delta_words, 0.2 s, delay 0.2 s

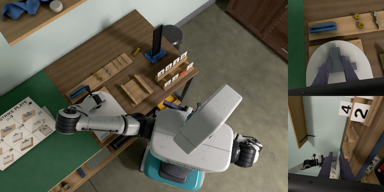R 126 1286 439, -89 -1 46, 0 100 1, 22. L -330 1301 452, -24 92 30, 77 0 64, 35. Base. Camera 1388, -1 94 35, 100 1 0

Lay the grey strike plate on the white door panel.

R right 0 L left 5 down 6 away 6 tipaway 0 close 10 B500500500
